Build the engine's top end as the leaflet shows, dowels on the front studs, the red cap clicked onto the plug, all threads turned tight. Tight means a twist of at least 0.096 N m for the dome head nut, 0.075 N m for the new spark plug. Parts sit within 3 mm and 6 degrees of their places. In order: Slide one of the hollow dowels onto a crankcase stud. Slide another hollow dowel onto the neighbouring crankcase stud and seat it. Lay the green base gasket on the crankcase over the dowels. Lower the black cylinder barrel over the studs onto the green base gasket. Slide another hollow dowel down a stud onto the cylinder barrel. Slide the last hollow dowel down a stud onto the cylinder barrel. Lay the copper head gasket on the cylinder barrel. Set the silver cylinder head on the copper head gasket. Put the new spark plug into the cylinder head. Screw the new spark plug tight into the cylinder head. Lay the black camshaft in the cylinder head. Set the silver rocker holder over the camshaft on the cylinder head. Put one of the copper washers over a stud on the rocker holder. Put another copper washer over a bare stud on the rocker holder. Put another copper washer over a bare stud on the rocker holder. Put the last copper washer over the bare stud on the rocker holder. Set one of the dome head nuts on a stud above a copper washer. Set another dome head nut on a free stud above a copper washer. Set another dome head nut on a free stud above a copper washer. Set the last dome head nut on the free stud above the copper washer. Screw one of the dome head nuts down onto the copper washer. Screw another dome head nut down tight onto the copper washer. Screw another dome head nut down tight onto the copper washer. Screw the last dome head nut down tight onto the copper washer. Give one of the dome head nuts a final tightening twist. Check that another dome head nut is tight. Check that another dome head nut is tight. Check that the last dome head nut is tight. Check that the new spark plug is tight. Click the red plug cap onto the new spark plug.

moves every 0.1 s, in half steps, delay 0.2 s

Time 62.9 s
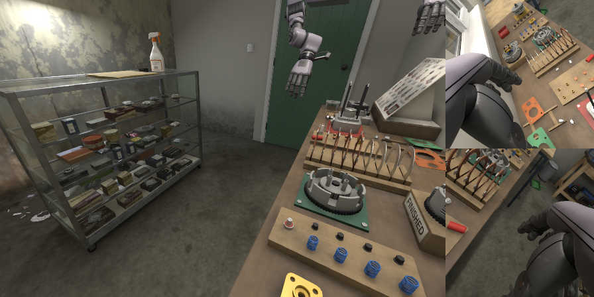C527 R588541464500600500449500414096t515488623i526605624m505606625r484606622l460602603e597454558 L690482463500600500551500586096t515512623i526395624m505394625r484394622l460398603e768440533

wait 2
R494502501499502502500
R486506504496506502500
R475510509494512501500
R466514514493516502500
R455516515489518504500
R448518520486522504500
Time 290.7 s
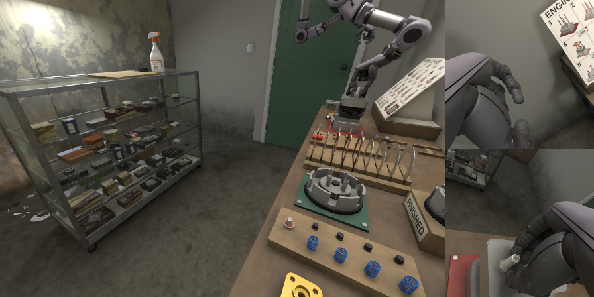C527 R647535457501600501453500588018t515530624i522564626m505561625r489540566l473538559e621449493 L731488603500600500414500551010t516471608i522436610m505456574r489460566l473462559e645472651

Rm500507502
Rt500502500i500497500m500502502
Rt500506500i499494500m500498502
Ri499494500m500497501
Rt500505500i499493500m500496501
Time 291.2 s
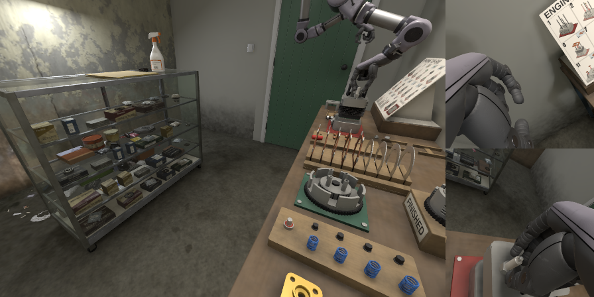C527 R646534456500600500452500588016t515530624i522563626m505559624r489540566l473538559e621449493 L731488602500600500414500551010t516471608i522436610m505456574r489460566l473462559e645472651

Rt500505500i499493499m500495500
Rt500501500i499493499m500495500
Rt501509497i500496498m500497498r500500499
Rt502517493i500494497m500495496r500500497l500500498
R500500500500502500500t503524490i499491495m500493494
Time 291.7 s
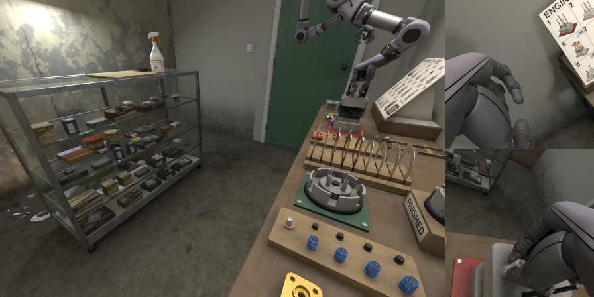C527 R645535457499600500451499587004t515534625i521554626m505553626r489540566l473538559e620450493 L730488603500600500414500551010t516471608i522436610m505456574r489460566l473462559e645472652

R496502502500510500500t503522491m500492495r500500497l500500497
R493504503500522500500i499489496r500500497
R491504504500544500500l500500498
R493504503500566500500r500500497l500500498
R493504503500590500500l500500498
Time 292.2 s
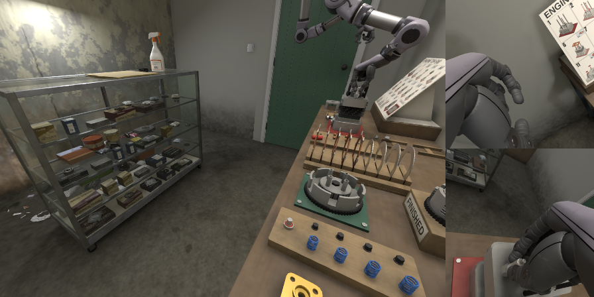C527 R645535457500600500462500593001t515537624i521554625m505552624r489540561l473538556e615453493 L731488602500600500414500551010t516471608i522436610m505456574r489460566l473462559e645472652

R493504503500610500500i499491497r500501497l500501498
R493504503500614500500
R494504505502616499500i499491496m500491496r500501498l500501498
R494504505502616499500
R495504504502618499500
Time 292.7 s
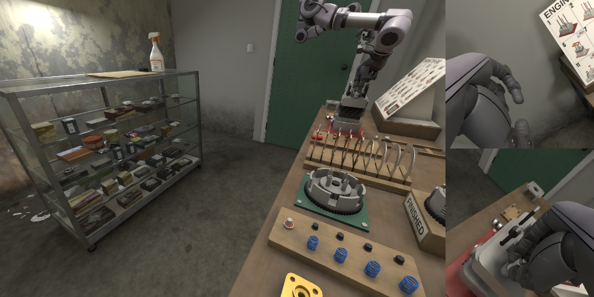C527 R645535457500600498540502591001t514537624i521554625m505553624r488541558l473538553e591462493 L731488602500600500414500551010t516471608i522436610m505456574r489460566l473462559e645472652

R495504504502620499500r500501499l500501499
R495504504502616499500
R495504504500616500500
R495504504500614500500
R497504504500612500500
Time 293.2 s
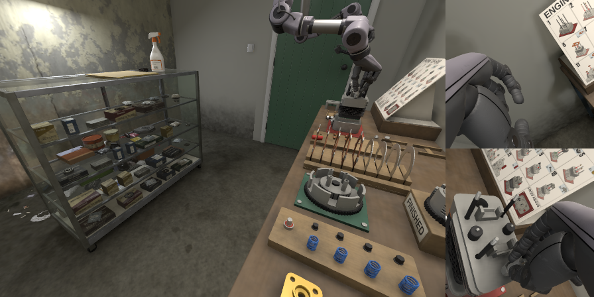C527 R645535457499600500600501508001t513538623i521554625m505554625r488542556l472540551e564468506 L731488602500600500414500551010t516471608i522436610m505456574r489460566l473462559e645472652

R497504504500612500500t505519493i499488495m500489494r500501500l500501499
R497504504500614500500
R496504502499616503500
R498502501499618503500
R498502501499618503500
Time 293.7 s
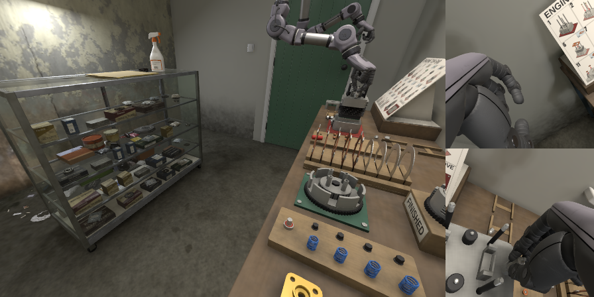C527 R645535457500600501548500412001t515539624i521556626m505553625r488543556l472541551e574475532 L731488603500600500414500551010t516471608i522436610m505456574r489460566l473462559e645472651

R496502500498618501500i499486495m500492496
R496502500499616503500
R496502500501616502500
R496502500501614502500
R494502501501616502500
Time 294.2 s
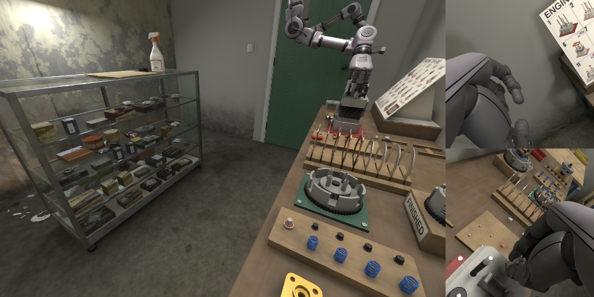C527 R646535457501600500453500412000t516538624i521556626m505551624r488543556l472541550e594473531 L731488603500600500414500551010t516471608i522436610m505456574r489460566l473462559e645472651

R494502501501614502500t502520492m500495497
R494502501501602502500
R492502502501584502500
R493502503503552501500
R495502503503520501500
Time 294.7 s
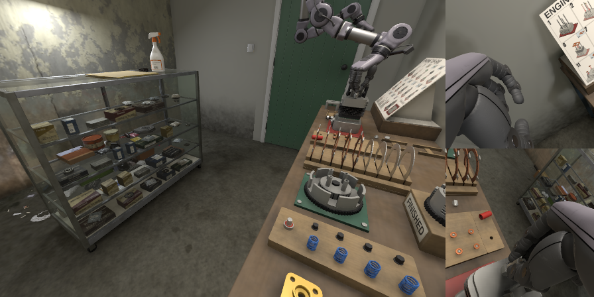C527 R646535457500600499400500503000t516537624i521555626m505550624r488543556l472541550e618460510 L731488602500600500414500551010t516471608i522436610m505456574r489460566l473462559e645472652

hold
hold
Rt501518493i499491496m500497498
R495502503500496500500t500508498i500496499m500499500
Rt501500500i500501500m500501500
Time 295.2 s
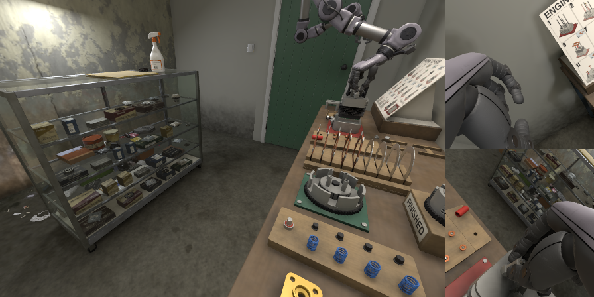C527 R645535457500600500402500520000t515537624i521554625m505550624r488543556l472541550e620458508 L731488602500600500414500551010t516471608i522436610m505456574r489460566l473462559e645472652

R495504503502494499500t501500500
R496504502502484499500t500500499i500501500
R498502501500472500500i500501500m500502500
R498502501500452500500t500500499i500503500m500503500
R500504500499430498500t500497500i501507500m500508501r500499502l500499502
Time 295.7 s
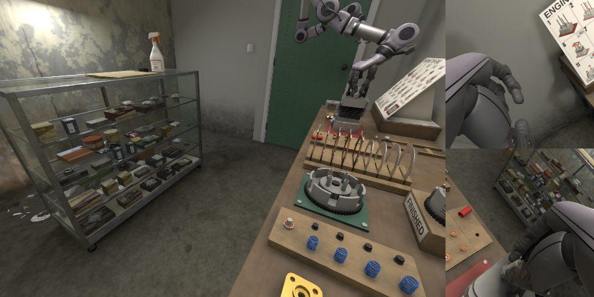C527 R645535457499600500401499511006t516532625i521555626m505551624r488543556l472541550e619459509 L731488602500600500414500551010t516471608i522436610m505456574r489460566l473462559e645472652

R500504500499408498500t499495499i501508500m500510501r500498506l500499504
R503502501499392498500t499495499m500509501r500497507l500499504
R503500501499382498500t499498500r500498506l500499505
R501498502499380498500t500501501r500499504l500499504
R501498502499384498500r500500503l500499504
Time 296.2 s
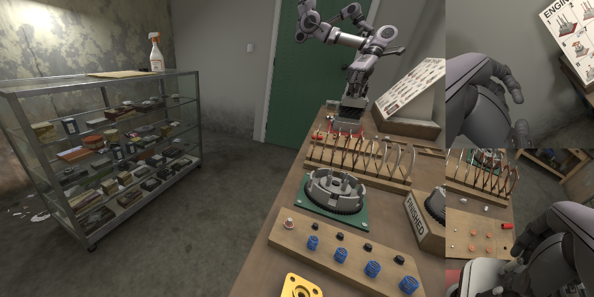C527 R645536457500600501421500439020t515528624i522564626m505562625r489541562l472539554e607468522 L730488603500600500414500551010t516471608i522436610m505456574r489460566l473462559e645472651

R502498499497382499500t500502500l500499503
R500496500497384499500
R500496500498384496500
R500494500500384496500
R498496501498382496500
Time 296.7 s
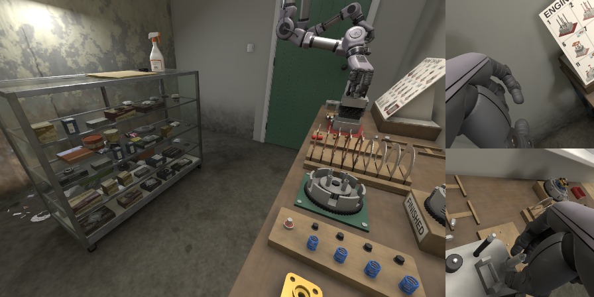C527 R645536458498600501516501401018t515530624i522564626m505563625r489540566l473538560e582475533 L730488603500600500414500551010t516471608i522436610m505456574r489460566l473462559e646472652

R500494500498384496500
R502494499498386496500
R501492497498386496500
R502492499501384497500
R501494497501382497500
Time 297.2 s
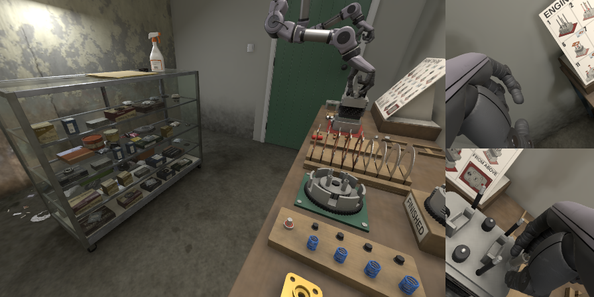C527 R644537458498600500597502475019t515530624i522564626m505563625r489540566l473538560e562471515 L730488603500600500414500551010t516471608i522436610m505456574r489460566l473462559e645472652

R501494497500382496500m500500501
R502496499503382496500
R503500507502382499500
R504498500499382498500
R503496496499382498500
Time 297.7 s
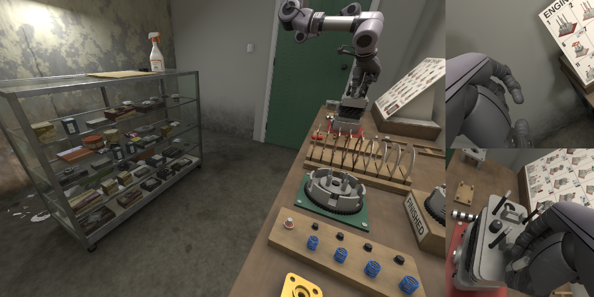C527 R644536458499600500569501573019t515530624i522564626m505564626r489540566l473538560e580464495 L730488603500600500414500551010t516471608i522436610m505456574r489460566l473462559e645472651

R504496498500386500500
R502498499501384502500
R501500502501398502500
R504498498498418501500
R494500496499450503500m500501500
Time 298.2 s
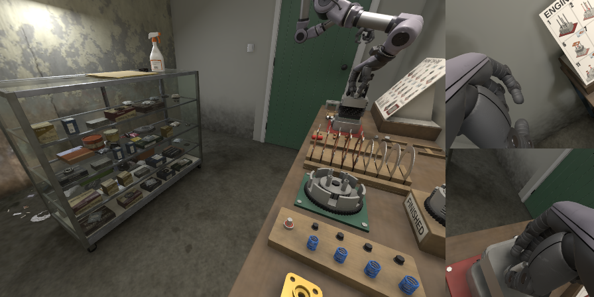C527 R645536458501600501472499596019t515530624i522564625m505563626r489540566l473538560e614453492 L731488603500600500414500551010t516471608i522436610m505456574r489460566l473462559e645472651

R485502496499478503500m500502500
Rm500504500
Rm500505500
Rt500501500i500498500m500502501
Rt500505500i499495500m500498502
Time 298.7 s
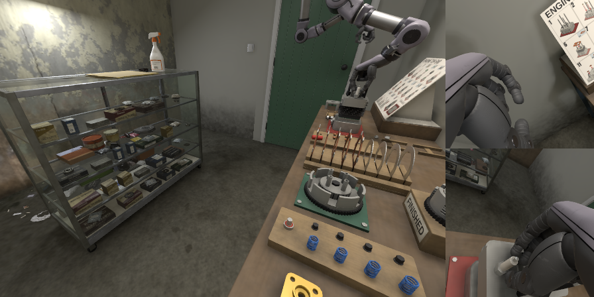C527 R647535459500600501453499588017t515530624i522564625m505559624r489540566l473538560e620450494 L731488603500600500414500551010t516471608i522436610m505456574r489460566l473462559e645472652

Ri499494500
Rt500505500i499494500m500496501
Rt501500500i499494500m500495500
Rt501500500i499494500m500494500
Rt500502500i500495500m500498500
Rt501509498i500497498m500500499l500500499
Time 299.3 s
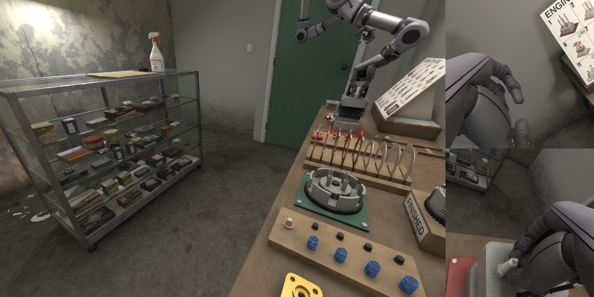C527 R647535459499600501453499588007t515533625i521557626m505555626r489540566l473538560e620450494 L731488603500600500414500551010t516471608i522436610m505456574r489460566l473462559e645472652

Rt501517495i500495497m500496497r500500497l500500497
Rt502524491i499492495m500492494
R496504500497500499500r500500497
R491504495497506499500i499493497m500490494r500500497l500500498
R487502491496518500500m500491495l500500498
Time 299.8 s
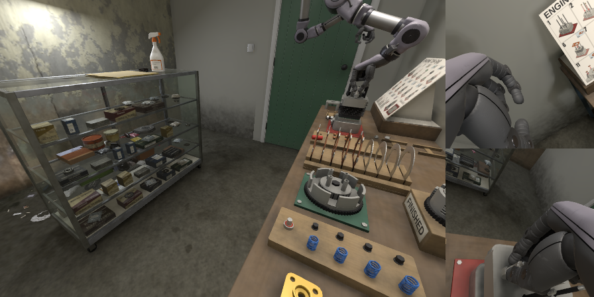C527 R645535457499600501451499587002t515535625i521551624m505552625r489540564l473538557e619451493 L731488602500600500414500551010t516471608i522436610m505456574r489460566l473462559e645472651

R486502489496540500500r500500497l500500498
R487504491496564500500i500495499r500501497l500500498
R488504493496588500500
R488504493496606500500t505520493i500497499m500488494r500501497l500501498
R486504493497614499500
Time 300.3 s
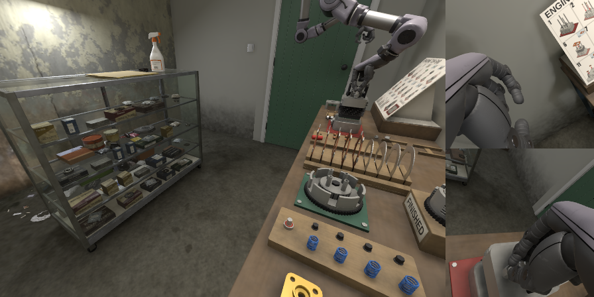C527 R644535457500600500478500598000t513537624i521548623m505555626r489541559l473538554e611454492 L731488603500600500414500551010t516471608i522436610m505456574r489460566l473462559e645472652

R487504495499616498500t504519493i500495497r500501498l500501498
R489504494499618498500
R489504496497616499500
R491504495497616499500t502515494r500501500l500501499
R491504495497618499500
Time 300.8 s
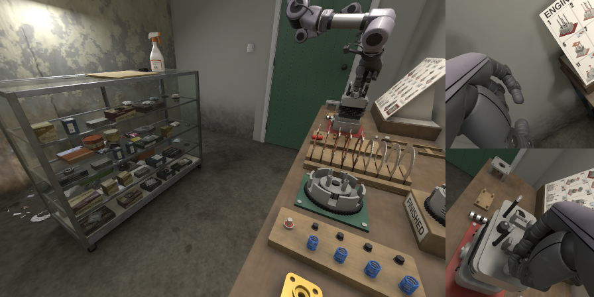C527 R644535457499600500573501569000t515542623i521549623m505560627r488542556l473539552e577464495 L731488603500600500414500551010t516471608i522436610m505456574r489460566l473462559e645472652

R492502493497616499500
R491502491496614500500
R490502489496612500500
R490502487496610500500
R489502485496612502500t502514494m500482492
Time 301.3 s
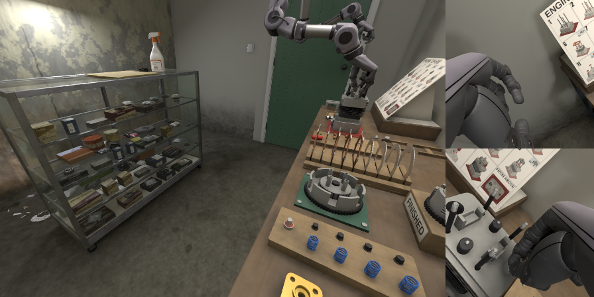C527 R644535458500600501595501469000t515543623i521549623m505560627r488543556l472540551e561470515 L731488603500600500414500551010t516471608i522436610m505456574r489460566l473462559e645472652

R486500484497616504500
R484500485497616504500
R480500485495614504500
R479500488497618504500
R475500490497616504500
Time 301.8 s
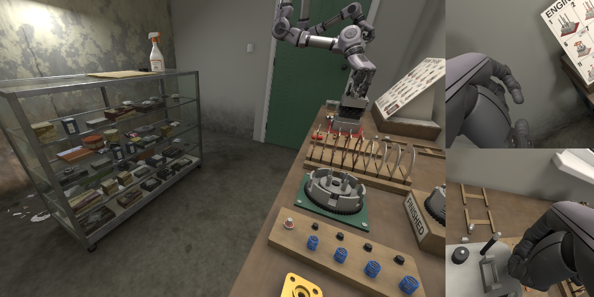C527 R646535457502600501510501400000t515540623i520547622m505557626r488543556l472540551e583475533 L731487603500600500414500551010t516471608i522436610m505456574r489460566l473462559e645472651

R476500491499618503500
R475500494499618503500t502519492m500488494
R476502496499614503500
R479502497500616504500
R479500499502602504500
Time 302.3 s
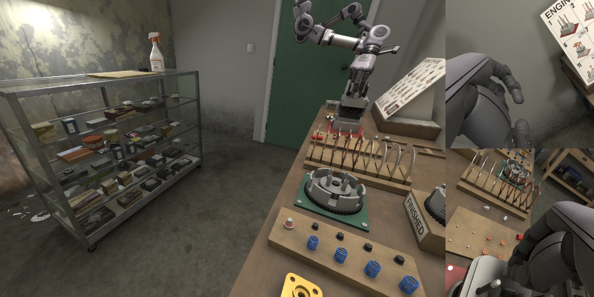C527 R646535456502600499423501437000t515537624i520545622m505554626r488543556l472540551e603470525 L731487602500600500414500551010t516471608i522436610m505456574r489460566l473462559e645472651

R481500498501588502500
R482500500501556502500
Ri500501501
R488502497499504503500
R488502499
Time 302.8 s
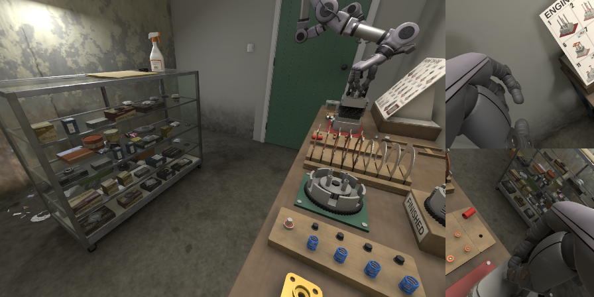C527 R645535456501600499401501515000t515535624i520544621m505553625r488543556l472540551e618459508 L731488602500600500414500551010t516471608i522436610m505456574r489460566l473462559e645472652

hold
R488498499500500500500
R488490499
R488482499t503523491i500499499m500492496
R490474498
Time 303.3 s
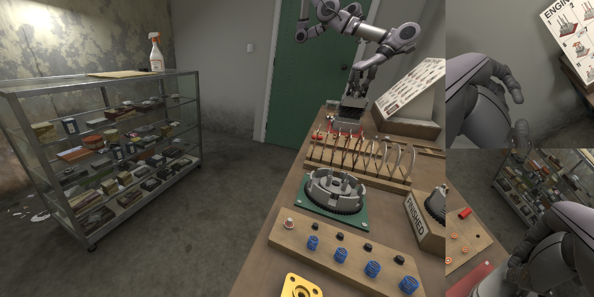C527 R644535456500600499402500518000t515534625i520545622m505552625r488543556l472540551e618460508 L731488603500600500414500551010t516471608i522436610m505456574r489460566l473462559e645472651

R493474499t500524490
R499482503t500517493i500495498m500495497
R502488499t502516494
Ri499492497m500496498
hold
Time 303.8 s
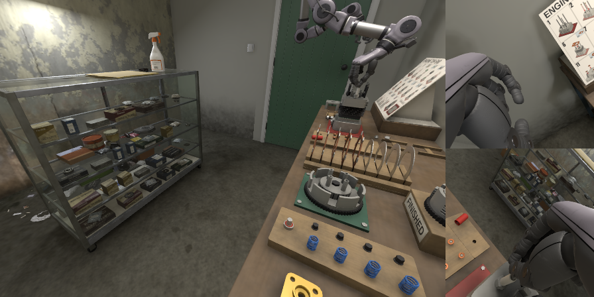C527 R643529456500600499402500518000t515542622i521551624m505547622r488543556l472540551e615461509 L730488603500600500414500551010t516471608i522436610m505456574r489460566l473462559e645472652

Rt502516493i499491497m500496498
Rm500495498
Rt501513495i500494498m500498499r500499501l500500501
Rt500501498i500503499m500507501r500498505l500499504
Rt500490501i501512501m500516503r500498508l500499504
Rt499487501i501513501m500516503r500500507l501498506
Rm500511502r500499505l500499506
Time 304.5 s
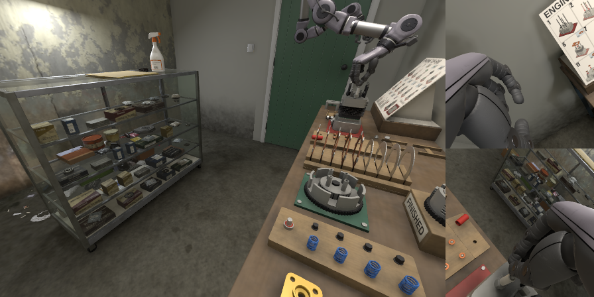C527 R643529455500600499402500517000t515542623i521553624m505550623r488541559l472539553e615461509 L730488603500600500414500551010t516471608i522436610m505456574r489460566l473462559e645472651

Rt500495501r500499503l500499504
Ri500501500
hold
hold
R503504501
R505508502
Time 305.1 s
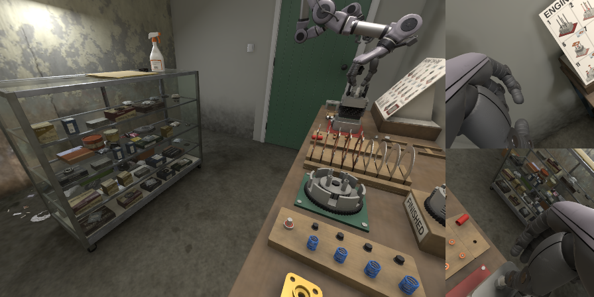C527 R643529455500600499402500517019t515530624i522564626m505564625r489540566l473538559e615461509 L730488603500600500414500551010t516471608i522436610m505456574r489460566l473462559e645472651

R506514504
R506516504502502499500
R508518503
R508518503
R506516504
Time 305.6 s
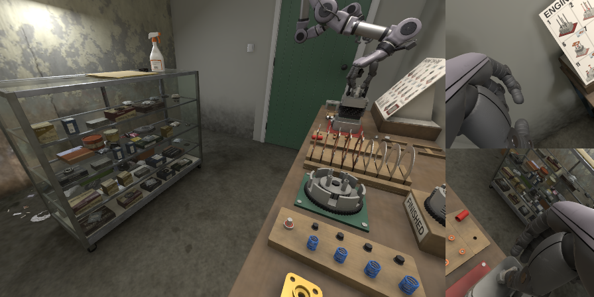C527 R645533456500600500402500518019t515530624i522564626m505564625r489540566l473538559e618460508 L730488603500600500414500551010t516471608i522436610m505456574r489460566l473462559e645472651

R505510502500502500500
hold
hold
hold
R500500500500498500500
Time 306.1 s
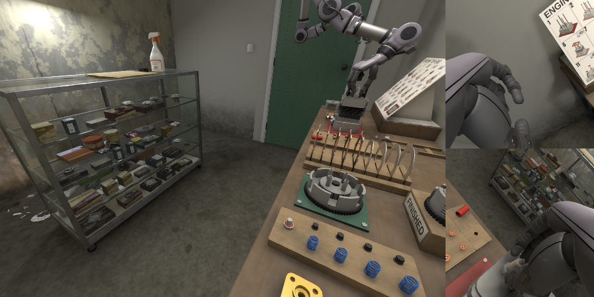C527 R646535457500600500402500519019t515530624i522564626m505564625r489540566l473538559e620458508 L730488603500600500414500551010t516471608i522436610m505456574r489460566l473462559e645472651

hold
R500500500500496500500
R500500500500494500500
R500500500500486500500
R500500500500474500500
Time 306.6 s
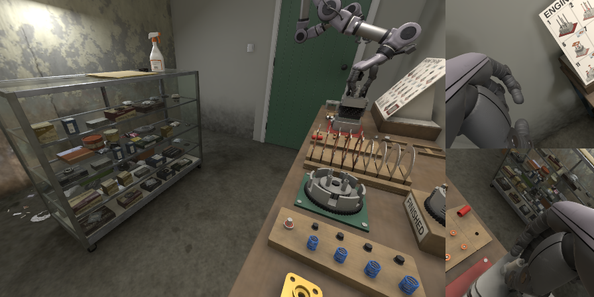C527 R646535457500600500401500517019t515530624i522564625m505564625r489540566l473538559e620458508 L730488603500600500414500551010t516471608i522436610m505456574r489460566l473462559e645472651

R501502502500454500500
R501502502500434500500
R501502502500410500500
R500500500500394500500
R499500503498388501500
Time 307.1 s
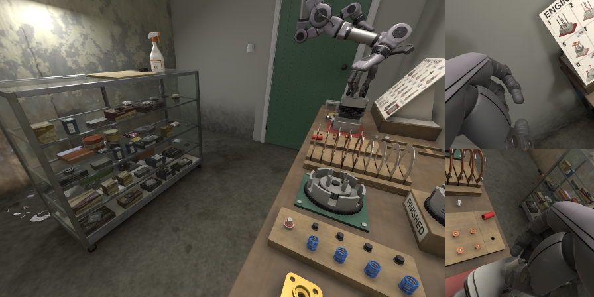C527 R646535457500600500403500474019t515530624i522564626m505564625r489540566l473538559e615463515 L730488603500600500414500551010t516471608i522436610m505456574r489460566l473462559e645472651

R501500502497388499500
R501502502499388498500
R500500500499386498500
R498500501499386498500
R498500501499384498500
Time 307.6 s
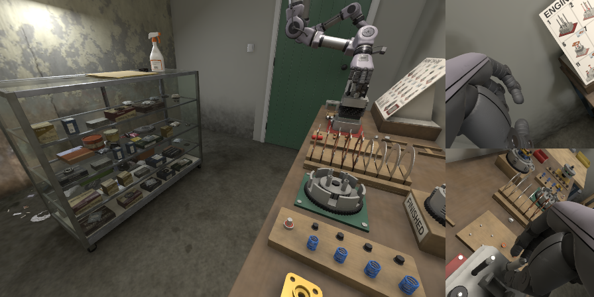C527 R646535457499600501474501403019t515530624i522564626m505564625r489540566l473538559e593473531 L730488603500600500414500551010t516471608i522436610m505456574r489460566l473462559e645472652

R498500501501386497500
R499498498501386497500
R499498498501384497500
R499498498501384497500
R500498500503384496500
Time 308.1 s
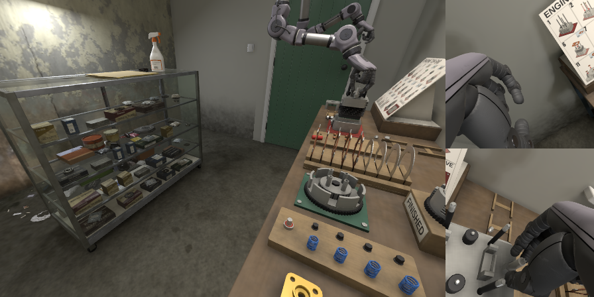C527 R645535458498600500579501439019t515530624i522564626m505564625r489540566l473538559e566473524 L730488603500600500414500551010t516471608i522436610m505456574r489460566l473462559e645472652

R502498499504386498500
R501498497504386498500
R501496497504384498500
R500496500504386500500
R502502510504384500500
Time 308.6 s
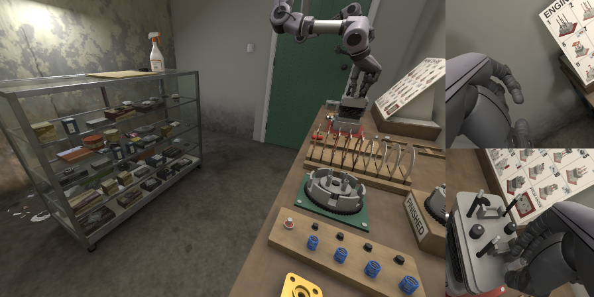C527 R645535456499600498595501531018t515530624i522564626m505562625r489540566l473538559e566467504 L730488602500600500414500551010t516471608i522436610m505456574r489460566l473462559e645472652

R504500503503386501500m500502500
R500496496501386502500
R502496499501384502500
R504496503502388504500
R503494501502402504500
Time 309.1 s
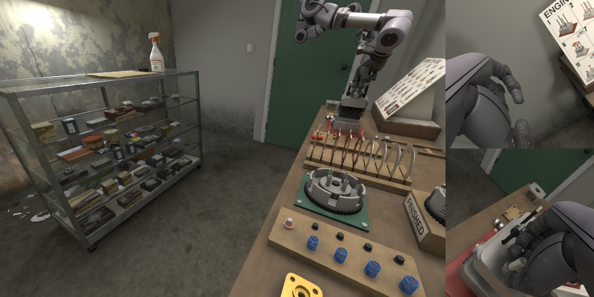C527 R645536457501600499507501600019t515530624i522564626m505564625r489540566l473538559e602458492 L730488603500600500414500551010t516471608i522436610m505456574r489460566l473462559e645472651

R503496501502420504500
R496498500500454504500
hold
Rm500503501
R487504500501498502500m500505502
